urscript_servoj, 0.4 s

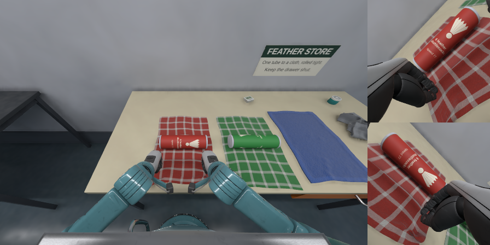R joints 11 21 -51 135 -16 -97 50, 341 -91 856, 5 0 -100, 100 0 5, 0, tips 14 42 123, 21 54 125, 4 53 125. L joints 6 21 -46 137 -16 -94 46, 342 108 855, 5 0 -100, -100 0 -5, 0, tips 13 -43 123, 22 -51 126, 3 -51 125. Torso joints 319. Base. Head 0 49. Camera 142 0 1372, 66 0 -75, 0 -100 0
servoj([0.1885, 0.3614, -0.8941, 2.3609, -0.2786, -1.6989, 0.8813]) # right
rq_move(255) # right
set_thumb([0.014, 0.042, 0.123]) # right
set_index([0.021, 0.054, 0.125]) # right
set_middle([0.004, 0.053, 0.125]) # right
servoj([0.1064, 0.3659, -0.7944, 2.3886, -0.2756, -1.6482, 0.7988]) # left
rq_move(255) # left
set_thumb([0.013, -0.043, 0.123]) # left
set_index([0.022, -0.051, 0.126]) # left
set_middle([0.003, -0.051, 0.125]) # left
set_torso([0.319])
set_base([0.000, 0.000, 0.0000])
set_head([0.0022, 0.8512])

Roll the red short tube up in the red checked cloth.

servoj([0.1939, 0.3395, -0.8836, 2.3349, -0.2439, -1.7177, 0.8719]) # right
rq_move(208) # right
set_thumb([0.014, 0.030, 0.124]) # right
set_index([0.021, 0.063, 0.126]) # right
set_middle([0.004, 0.063, 0.125]) # right
servoj([0.1157, 0.3440, -0.7864, 2.3689, -0.2425, -1.6779, 0.7876]) # left
rq_move(222) # left
set_thumb([0.014, -0.033, 0.124]) # left
set_index([0.022, -0.060, 0.126]) # left
set_middle([0.004, -0.060, 0.125]) # left
